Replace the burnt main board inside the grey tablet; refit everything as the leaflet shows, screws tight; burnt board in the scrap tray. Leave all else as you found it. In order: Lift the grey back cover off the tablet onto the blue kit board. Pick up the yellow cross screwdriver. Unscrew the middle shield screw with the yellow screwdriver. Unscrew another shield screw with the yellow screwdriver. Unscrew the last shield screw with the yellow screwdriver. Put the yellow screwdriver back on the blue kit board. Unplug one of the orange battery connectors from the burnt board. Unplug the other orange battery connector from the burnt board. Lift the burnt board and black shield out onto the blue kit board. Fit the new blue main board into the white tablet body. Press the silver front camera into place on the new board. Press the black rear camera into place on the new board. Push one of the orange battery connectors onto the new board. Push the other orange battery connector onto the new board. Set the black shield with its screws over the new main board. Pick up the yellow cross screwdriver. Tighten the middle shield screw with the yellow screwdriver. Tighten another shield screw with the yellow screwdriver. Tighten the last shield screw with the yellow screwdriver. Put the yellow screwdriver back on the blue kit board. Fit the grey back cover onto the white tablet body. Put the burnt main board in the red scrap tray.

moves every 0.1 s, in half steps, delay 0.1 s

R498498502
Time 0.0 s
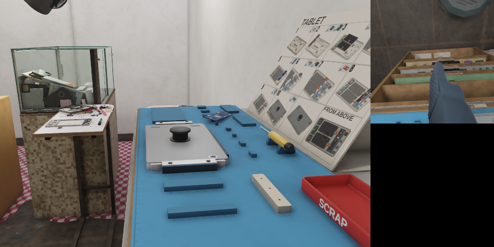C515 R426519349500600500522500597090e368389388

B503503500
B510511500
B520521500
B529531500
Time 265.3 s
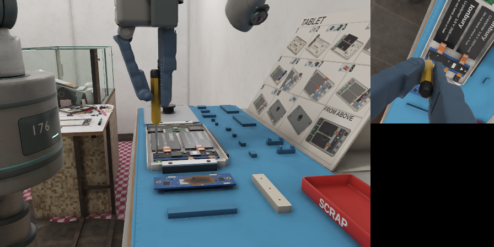C515 R486525365499600500598501518012e426400407

R496508496498622498500
R496508498498620498500
R494508498498620500500
R494508498500622500500
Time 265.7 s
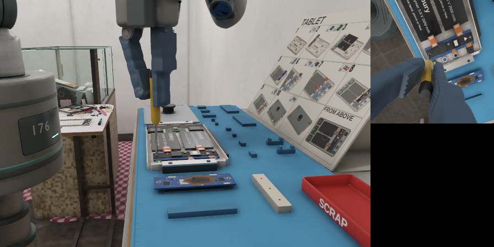C515 R485525364500600500578500437012e425400406

R492508501500622500500
R492508501498620500500
R492508503498612500500
R494508502498574500500
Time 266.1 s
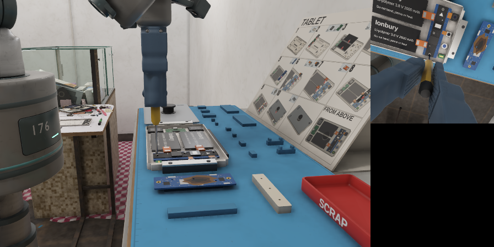C515 R484525363500600500502500400012e425400406

hold
R498508502500506500500
hold
hold
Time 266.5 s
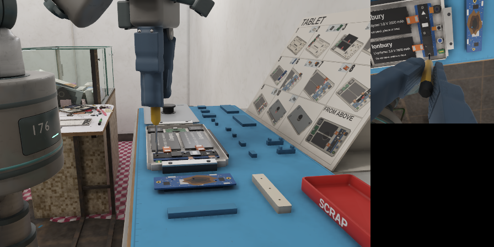C515 R483525363500600500471500404012e424400406

R498498502
R498488502498496500500
R500486502498470500500
R500490504500438500500
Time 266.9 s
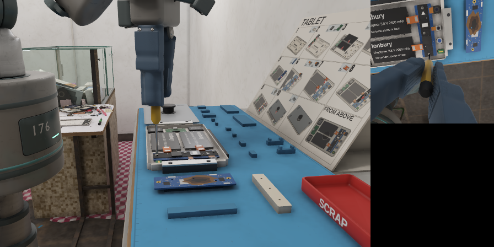C515 R484524363500600500474500403013e424399406

R502496504500408498500
R504496504500388498500
R504496506500380498500
R504496506500378500500
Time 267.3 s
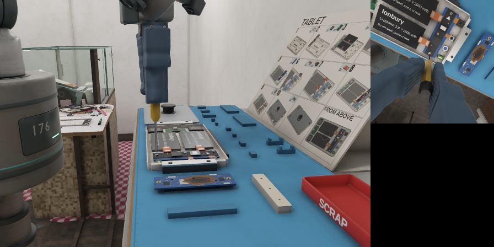C515 R484524363500600500543500410013e424399406

R505498508500378498500
R503498508500378498500
R501496508500378498500
R499496508500378500500
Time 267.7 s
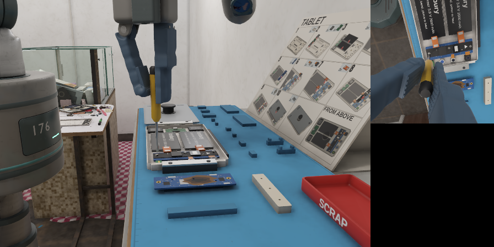C515 R486524364500600500597500477013e424399407

R497498510500378500500
R495498510500378500500
R495496508500378500500
R494496506500378500500
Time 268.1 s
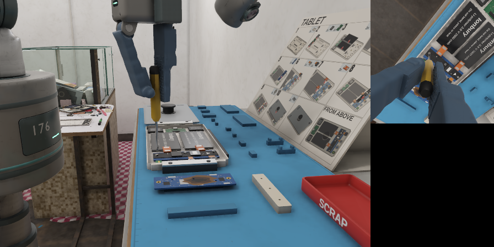C515 R485524366501600500579500561013e424399408

R492498505500378500500
R490498505500378500500
R490498503500378502500
R492498501500378502500
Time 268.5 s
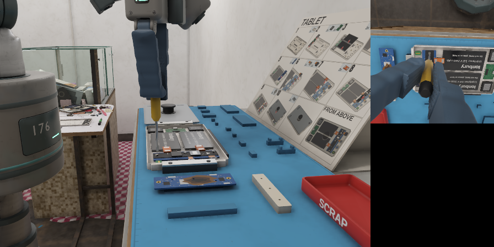C515 R484524366501600500502500600013e423398408

R494498498500378502500
R492498499500378500500
R492498499498376500500
R494502498498384500500
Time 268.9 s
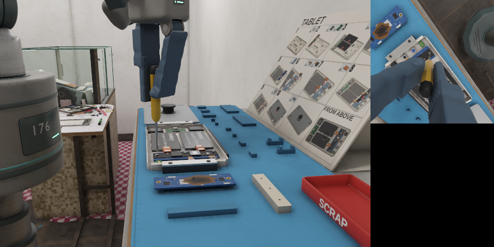C515 R483524366500600501423500564013e423398408

R498508498498428500500
R498512500500474500500
R498506502500496500500
hold
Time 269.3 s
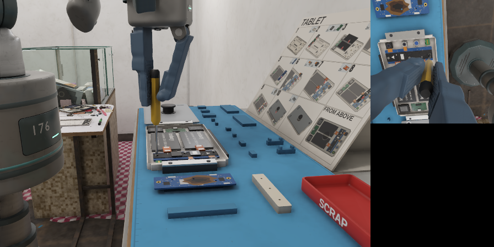C515 R482525365500600500403500525013e423398407

hold
R500504504500534500500
R500504506500566500500
R501504508500582500500
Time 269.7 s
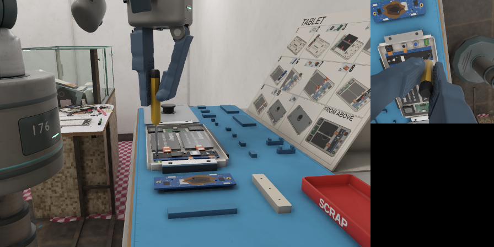C515 R482525365500600500408500539013e423398407

R500504506500582500500
R500504506500582498500
R502504506500584498500
R502504506500584498500
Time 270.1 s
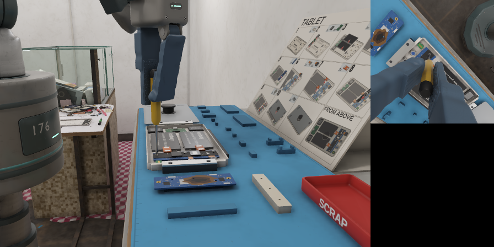C515 R483525366500600499445500584013e424399408

R502504504502582498500
R502504504502582498500
R502504504500584498500
R504504504500584498500
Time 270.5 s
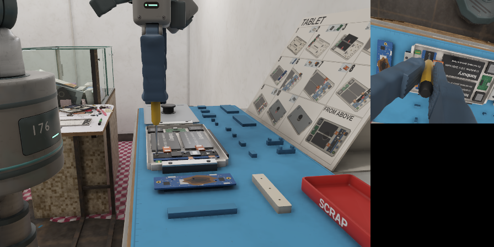C515 R484525366500600500502500600013e424399407

R504504502500582498500
R504504500500582498500
R502504500500582498500
R502504500500584498500
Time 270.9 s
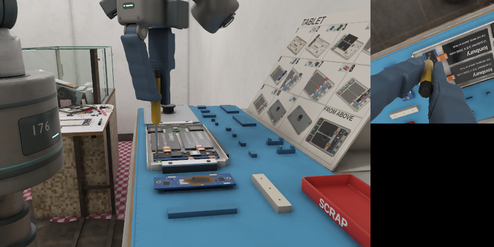C515 R485525366499600500558501582012e425399407

R502504500500584498500
R502504500500582498500
R500504500500582498500
R500504498498582498500
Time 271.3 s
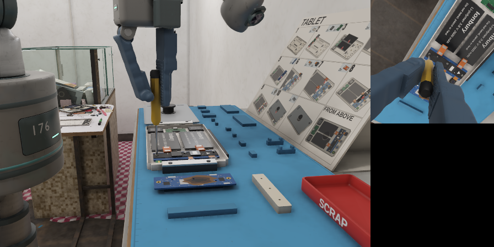C515 R485526365499600500594501535013e425400407

R500502498498582498500
R498502498500582498500
R498502498500578498500
R498502500500560498500
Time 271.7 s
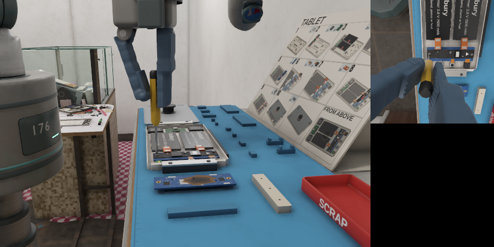C515 R485526364500600500597500477013e425400406

R498498502500494500500
hold
hold
hold
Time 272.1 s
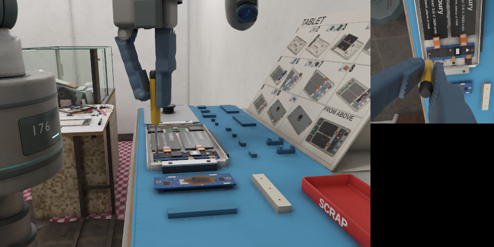C515 R485526364500600501596501473013e425400406

hold
R498488504498500500500
R498482504498496500500
R498482504498486500500
